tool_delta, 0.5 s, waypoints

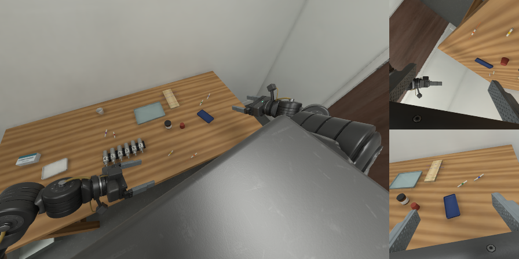R 242 481 473, -59 46 67, 77 4 64, 110. L -187 490 126, 73 53 43, -63 29 72, 110. Base. Camera 738, 0 84 54, 100 0 0

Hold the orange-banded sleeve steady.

R499500500500500500500 L500499501 B521497340
